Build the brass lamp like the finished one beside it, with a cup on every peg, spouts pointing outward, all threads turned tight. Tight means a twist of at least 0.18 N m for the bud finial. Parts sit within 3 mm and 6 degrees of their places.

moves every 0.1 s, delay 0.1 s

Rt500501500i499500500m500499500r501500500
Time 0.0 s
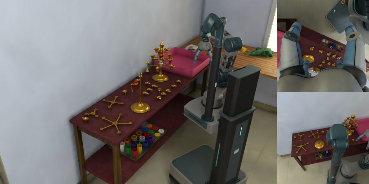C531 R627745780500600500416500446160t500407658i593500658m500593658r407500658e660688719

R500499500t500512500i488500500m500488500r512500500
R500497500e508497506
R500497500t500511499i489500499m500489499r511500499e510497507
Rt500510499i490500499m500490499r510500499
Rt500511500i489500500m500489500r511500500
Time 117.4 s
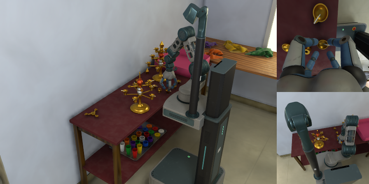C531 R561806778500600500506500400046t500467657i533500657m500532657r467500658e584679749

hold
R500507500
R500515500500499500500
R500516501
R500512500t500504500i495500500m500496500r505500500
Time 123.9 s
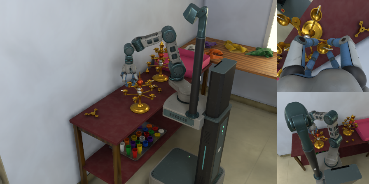C531 R481760716500600500418500557045t500468657i532500657m500532657r468500658e549670721

R500475503
R497479516500502500500
R495490531500505500500
R494504547500508500500e494506515
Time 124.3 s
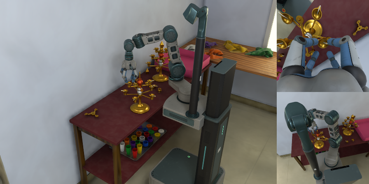C531 R481753719499600500418500557046t500467658i533500658m500532657r468500658e551670722

R495512556500510500500
R499518559500512500500
R501521558501513500500
R504523557501514500500
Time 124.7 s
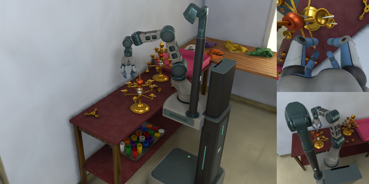C531 R479757741500600499427500568046t500467658i533500658m500532657r468500658e548672729

R507525557501514500500
R510527556500514501500
R513528554500515501500
R518529552501515500500
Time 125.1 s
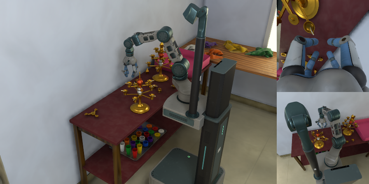C531 R482767765500600499442501582046t500467658i533500658m500532657r468500658e544677738

R520530549501515500500
R523531547501514500500
R527532545501514501500e507516527
R531533542501514501500
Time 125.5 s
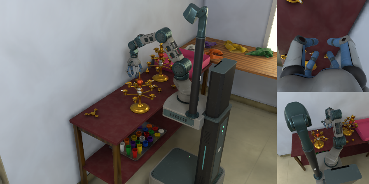C531 R491780786500600499462501592046t500467658i533500658m500532657r468500658e543682750

R534534539500513500500
R536535535500512500500
R537535531501511500500
R536531524501509500500
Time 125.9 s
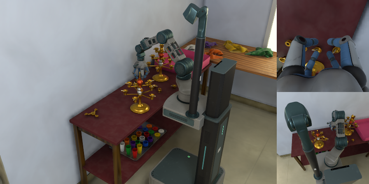C531 R505795803500600499480501598046t500467658i533500658m500532657r468500658e547689761

R530525517501506500500
R517515509
R506505503
hold
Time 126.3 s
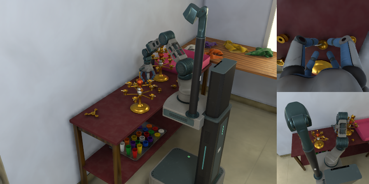C531 R518806811500600500490500599046t500467658i533500658m500532657r468500658e552694768

hold
hold
R499507500
R499514500
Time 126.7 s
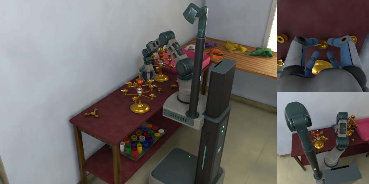C531 R518806811500600500490500599046t500467658i533500658m500532657r468500658e552694767

R499516500
R500512500t500505500i495500500m500495500r505500500
R500508500
Rt500506500i495500500r505500500
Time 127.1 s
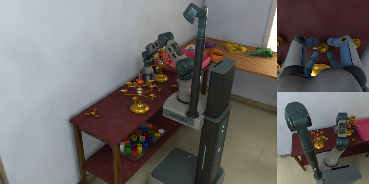C531 R518812811500600500489500599045t500468658i532500658m500532657r468500658e550697769

R500501500t500506500i495500500m500495500r506500500
Rt500502499i498500499m500498499r503500499
Rt500504498i493500497m500492497r508500497
Rt500507496i488500494m500487494r512500494
R500498500t500509496i486500494m500486494r514500494
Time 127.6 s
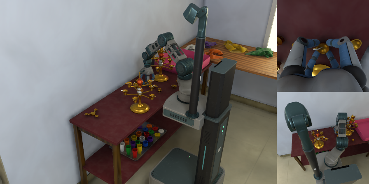C531 R517812811500600500489500599037t500472658i528500658m500529658r472500658e549697770

R500487499500499501500i487500495
R499474495500496501500
R496465483500485500500
R491463469500474500500
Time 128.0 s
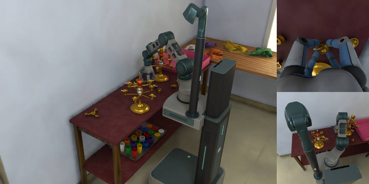C531 R517807810499600500487500599035t500473657i527500657m500528657r473500657e551694768

R489465462500467500500e510477472
R489466462499463499500
R490468463499461499500
R489469464500460500500
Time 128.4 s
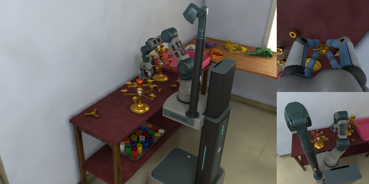C531 R513792796499600500445499584035t500473657i527500657m500528657r473500657e555684756

R490470465500460500500
R491470466500460500500
R490471466499459499500
R491472466499459499500
